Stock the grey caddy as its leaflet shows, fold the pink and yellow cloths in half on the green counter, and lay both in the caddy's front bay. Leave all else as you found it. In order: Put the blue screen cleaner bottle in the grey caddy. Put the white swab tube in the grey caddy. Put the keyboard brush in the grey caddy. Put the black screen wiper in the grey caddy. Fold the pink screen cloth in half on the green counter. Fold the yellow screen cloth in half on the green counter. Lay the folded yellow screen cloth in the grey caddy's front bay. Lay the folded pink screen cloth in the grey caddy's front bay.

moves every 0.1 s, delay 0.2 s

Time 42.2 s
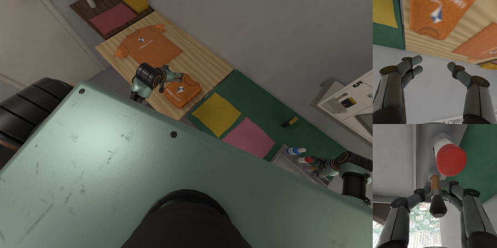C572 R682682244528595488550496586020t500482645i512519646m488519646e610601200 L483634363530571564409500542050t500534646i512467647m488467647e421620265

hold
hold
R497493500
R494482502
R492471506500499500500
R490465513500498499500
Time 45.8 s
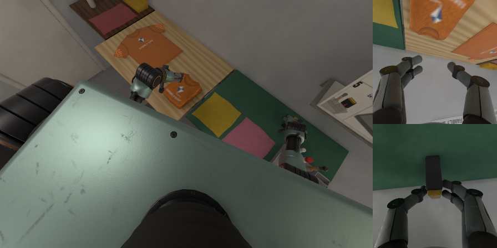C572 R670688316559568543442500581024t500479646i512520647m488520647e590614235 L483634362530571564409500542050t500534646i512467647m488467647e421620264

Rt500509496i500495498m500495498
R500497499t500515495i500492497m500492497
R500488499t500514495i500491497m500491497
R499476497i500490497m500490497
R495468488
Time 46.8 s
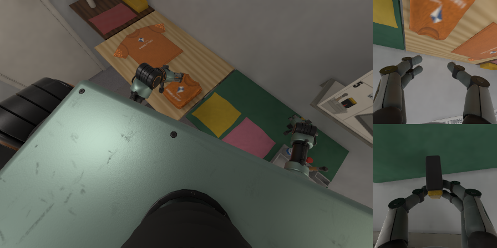C572 R666673308559568543442500581021t500481645i512519647m488519647e589617217 L482634362530571564409500542050t500534646i512467647m488467647e421620264

R494489488
hold
hold
hold
hold
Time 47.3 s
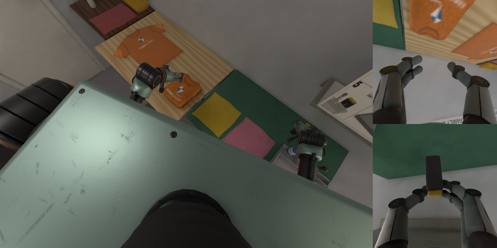C572 R661664298559568543442500581021t500481645i512519647m488519647e590616203 L483634363530571564409500542050t500534646i512467647m488467647e421620265

B497495502
B493485505
B488474509
R503500496500500500500 B484464513
B479455516
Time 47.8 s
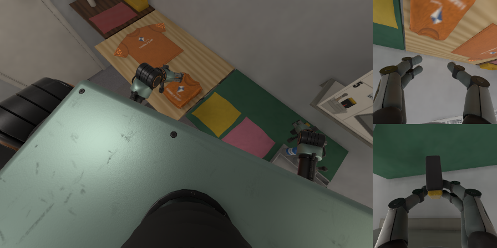C572 R662664297560568542442500581021t500481645i512519647m488519647e593616200 L483635362530571564409501542050t500534646i512467647m488467647e423620261

B476447518
B473441520
B472438522
B471437522
B472438522
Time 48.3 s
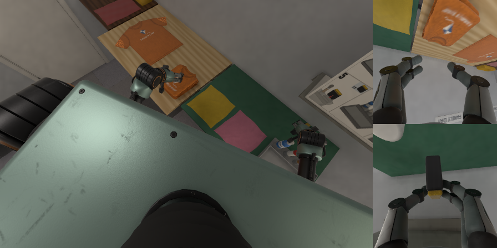C572 R661664298560568542442500581021t500481645i512519647m488519647e593616201 L483634362530571564409500542050t500534646i512467647m488467647e423620261

B472439521
B475445519
B478451517
B481459515
B485467512
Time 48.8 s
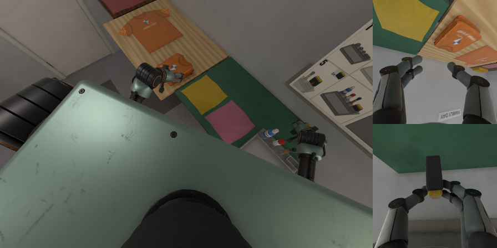C572 R661665299559568543442500581021t500481645i512519647m488519647e591616203 L482634363530571564409500542050t500534646i512467647m488467647e422620264

B490478508
B495488504
hold
hold
hold
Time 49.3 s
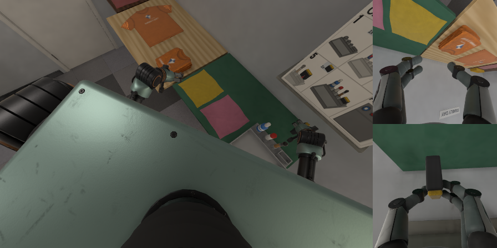C572 R661665299559568543442500581021t500481645i512519647m488519647e589616204 L482634363530570564409500542050t500534646i512467647m488467647e420620266

hold
hold
hold
hold
hold
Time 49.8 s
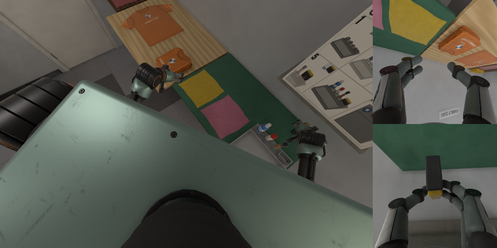C572 R661664298560568542442500581021t500481645i512519647m488519647e590616203 L483634362530571564409500542050t500534646i512467647m488467647e421620265

hold
R498499496502504505500
R497499492505510510500
R496500486509516516500
R494501483512521522500
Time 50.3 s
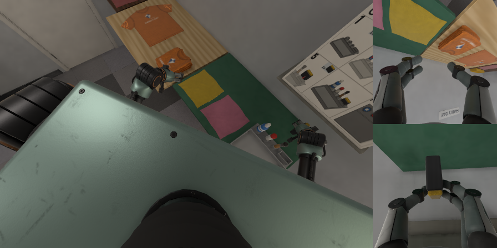C572 R661665298559569542444498583021t500481645i512519647m488519647e591616202 L483634362530571564409500542050t500534646i512467647m488467647e421620264

R493501481513525525500
R493501481512528526500
R494501481512530527500
R494501481511531526500
R494501480510532526500
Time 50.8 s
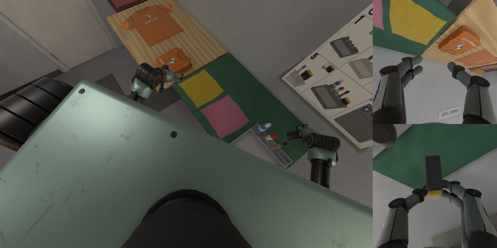C572 R658666289543583536492464593021t500481645i512519647m488519647e599609196 L483634363530571564409500542050t500534646i512467647m488467647e421620265

R493501481509533526500
R494501482508533525500
R495501483507533524500
R495502483506534524500
R495502484504534524500t500512496i500489496m500489496
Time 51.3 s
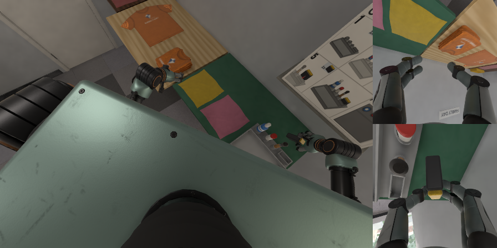C572 R654667279522592531559462571021t500481645i512519647m488519647e607601190 L483634363530571564409500542050t500534646i512467647m488467647e421620265

R495502485503535524500
R496501486503534523500
R496501486502534522500
R496502486501535522500
R496502487500535523500
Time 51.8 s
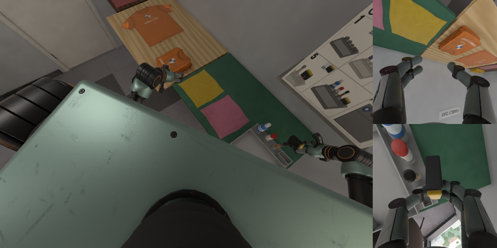C572 R652669272501595530598494518021t500481645i512519646m488519646e612594187 L483634363530571564409500542050t500534646i512467647m488467647e421620265

R497502488499535523500
R498501489498536523500
R497502490498535523500
R497502490497535523500
R498502491497534522500
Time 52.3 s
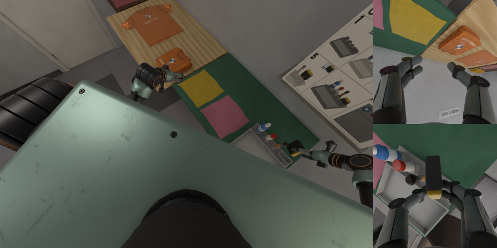C572 R651670266482592534584532457021t500481645i512519646m488519646e614591186 L483634363530571564409500542050t500534646i512467647m488467647e421620265

R499502492496534523500
R498503492496534523500
R498502493496534524500
R498503493495533524500
R499502494495532525500
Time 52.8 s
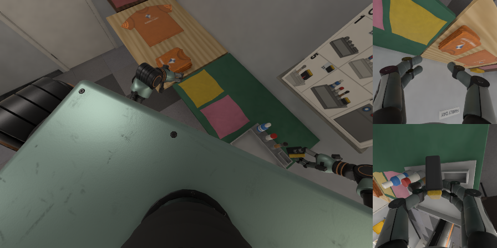C572 R650672262469584544526552418021t500481645i512519646m488519646e614592186 L483634363530571564409500542050t500534646i512467647m488467647e421620265

R499502494495532526500
R499503494495532526500
R499503495495531526500
R499502495496530525500
R499502495496527524500
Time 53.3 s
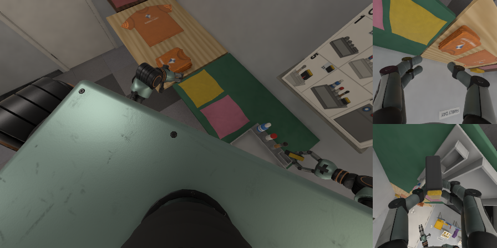C572 R650674259462573557455539420021t500481645i512519646m488519646e613594188 L483634363530571564409500542050t500534646i512467647m488467647e421620265

R499502496497521519500
R499500498498514514500
R499499498499508507500
R499499499
hold
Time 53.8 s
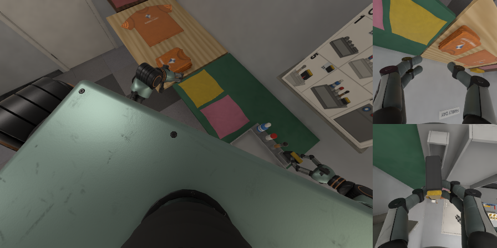C572 R650675258462563567419512443021t500481645i512518646m488519646e611596188 L483634363530571564409500542050t500534646i512467647m488467647e421620265

hold
hold
hold
R498498500
hold
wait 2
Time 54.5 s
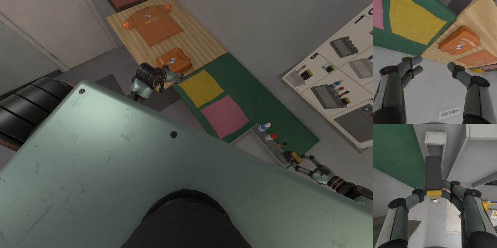C572 R650675258463563568418512443021t500481645i512518646m488519646e611596188 L483634363530571564409500542050t500534646i512467647m488467647e421620265

R498505499500501500500
R498512499
R498512500500501500500
R498508500
R498504498499500500500
R499502495497500501500
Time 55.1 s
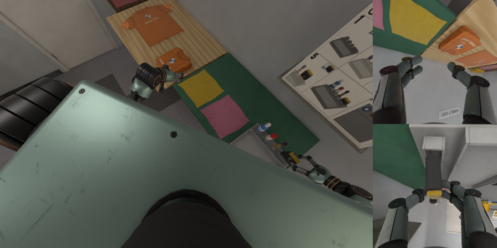C572 R649679258463563568418512444021t500481645i512518646m488519646e610598191 L483634363530571564409500542050t500534646i512467647m488467647e421620265

R501501497495500503500
R502502501493500504500
R502504504492500504500
R501507505492500504500
R500511504
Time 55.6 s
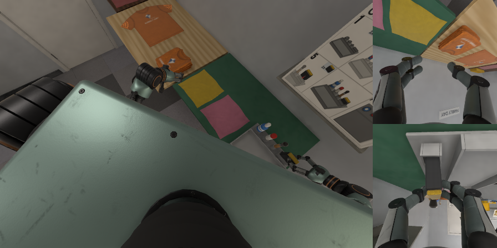C572 R650681258461567563417504444021t500480645i512518646m488519646e611599197 L483634363530571564409500542050t500534646i512467647m488467647e421620265

R499512502498500501500
R499508501
hold
hold
hold
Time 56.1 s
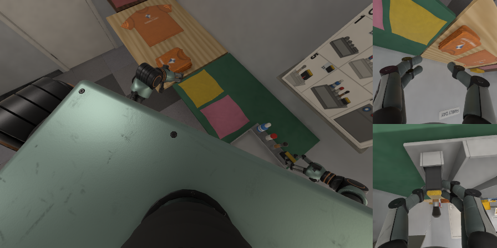C572 R650686259458569559417498444021t500480645i512518646m488519646e612600206 L482634363530571564409500542050t500534646i512467647m488467647e421620265

Rt500506498i500495499m500495499
Rt500499500i500499500m500499500
Rt500498500i500502500m500501500
Rt500497500i500503500m500503500
Rt500497500i500504500m500504500
Rt500494500i500506500m500507500
Rm500505500
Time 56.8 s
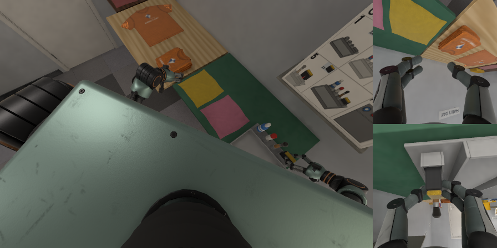C572 R650686259458569559417498444027t500477646i512521647m488521646e612600206 L483634363530571564409500542050t500534646i512467647m488467647e421620265

Ri500504500
R498499499
Rm500501500
R501495496 L500498502499497499500t500508500i500492500m500492500
R506488491 L504496508496493498500
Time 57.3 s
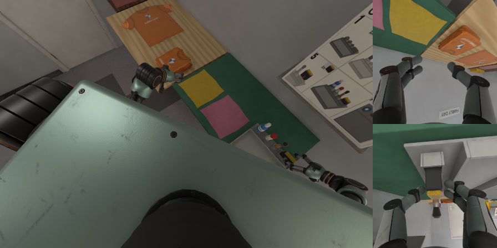C572 R650687259458569559417498444037t500472646i512526647m488526647e612601205 L483634363530571564409500542050t500534646i512467647m488467647e421620265

R510479484500499499500 L510493516492486495500
R512471480501497498500 L517489523488479493500
R503468489505490494500t500492500i500508500m500508500 L525486527484474491500
R486471506510481488500t500486500i500514500m500514500 L532483529481471490500
R471474522513475484500i500513500 L537483528480469490500
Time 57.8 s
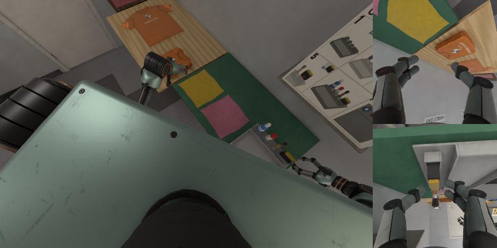C572 R654676253458569558421503439040t500471646i512528647m488528647e614595195 L489630372520578559402514514065t500542646i512460647m488460647e445624277

R463473529515471482500 L542482527479468490500
R463473530516470481500 L546483522480469491500
R463474529516470481500 L550483518480469492500
R465475527515471482500 L551485513480470494500
R467476526514473483500 L549488509482472496500
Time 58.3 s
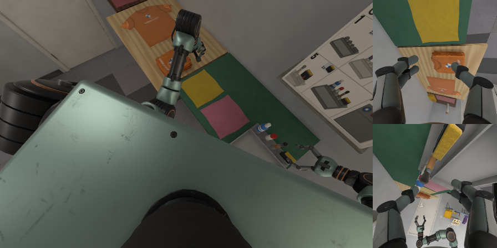C572 R637663266452570553466541415065t500458646i512540647m488540647e614589183 L512623384508594534415524454065t500542646i512460647m488460647e478608302

R468476525514474483500 L546490506483474497500
R469478524513476484500 L541492501485477498500
R470479523512476485500 L536492499487479499500
R468477525513474484500 L530493497490482500500
R466475527514473483500 L522495497493486501500
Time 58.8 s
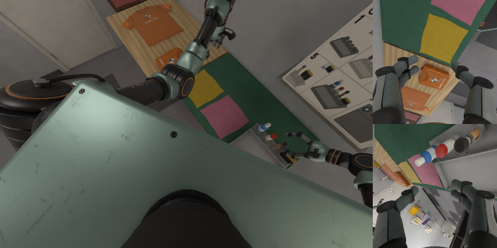C572 R621652279450572547520563425065t500458646i512540647m488540646e614589183 L535618386501600508445507417065t500542646i512460647m488460647e492583318

R465475528515473482500 L513497497495491500500
R469477525513475484500 L504498498498496499500
R475482519510480487500 L498499499
R481487513507486491500
R489492507504492495500
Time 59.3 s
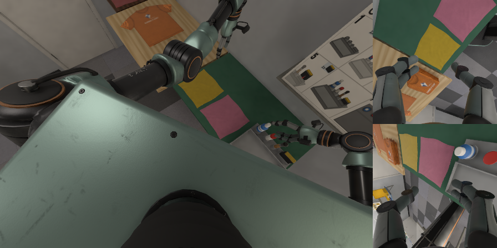C572 R606641292451577542565564459065t500458646i512540647m488541646e610598191 L542617385500600500458500409065t500542646i512460647m488460647e495573321

R495496502
R498498499501499500500
hold
R499499499
hold
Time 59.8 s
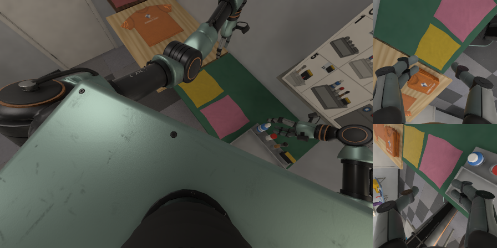C572 R603639293451577541571562467065t500458646i512540647m488541646e608601193 L542617385500600500458500409065t500542646i512460647m488460647e495573321

hold
hold
L497499499
hold
hold
hold
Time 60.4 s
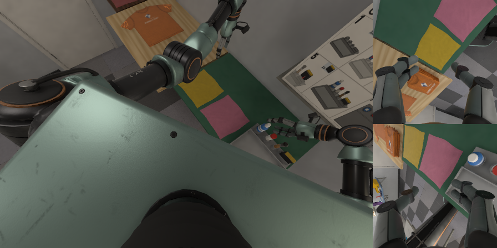C572 R603640294451577541571563467065t500458646i512540647m488541646e608601193 L542617385500600500458500409065t500542646i512460647m488460647e495574321

B498504495
B495512485
B490524470
R495497499500500499500 B485535457
B481545445
B478553435
